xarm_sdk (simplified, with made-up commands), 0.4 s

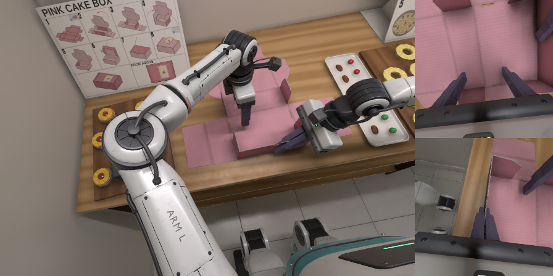R 397 40 29, -1 50 -86, 100 2 0, 2. L 550 120 40, 0 -9 -100, -100 -2 1, 93. Base. Camera 209 248 627, 41 0 -91, -17 -98 -8
right.set_servo_cartesian([396.7, 39.9, 28.7, 179.8, -30.3, 91.4])
right.set_gripper_position(12)
left.set_servo_cartesian([549.8, 120.2, 39.8, 179.7, -5.4, -88.9])
left.set_gripper_position(617)
base.move(0.0, 0.0, 0.0)

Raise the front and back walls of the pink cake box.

right.set_servo_cartesian([395.7, 40.3, 24.7, 180.1, -30.3, 91.2])
right.set_gripper_position(0)
left.set_servo_cartesian([588.7, 152.2, 37.2, 180.1, -2.1, -88.6])
base.move(0.0, 0.1, 0.0)
